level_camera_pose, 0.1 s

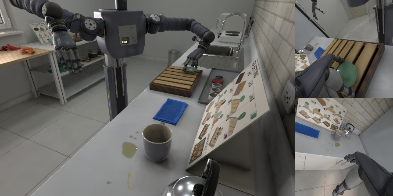R -298 240 706, 0 100 0, 58 0 -82, 96, tips 15 -12 123, 21 106 124, 4 106 125, -13 107 122, -28 104 102. L 289 401 1143, -4 100 3, 81 2 58, 96, tips 15 9 124, 24 -101 126, 7 -104 125, -10 -41 62, -22 -40 57. Base. Camera 1364, 0 48 88, 100 0 0
R425560426500600500558500418096t500500500i500500500m500500500r500500500l500500500 L572600536496600503581502558096t500500500i500500500m500500500r500500500l500500500 B500500500

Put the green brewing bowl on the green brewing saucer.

R425560427 L574596534496600502580502560091t500495501i500499499m500503500r500501504l501501502
